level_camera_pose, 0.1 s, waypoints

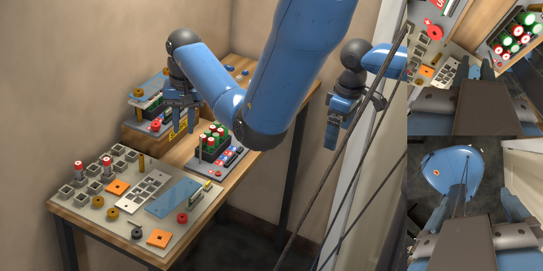R 363 777 1067, 0 100 0, 58 0 82, 94. L -25 759 1059, 1 100 1, 100 -1 -6, 25. Base. Camera 876, 2 60 80, 100 -3 0
R591694517500600500558500582094 L494690515501600501600499494025 B500500500

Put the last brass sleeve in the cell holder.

L484690510500600500600500508025 B500500499
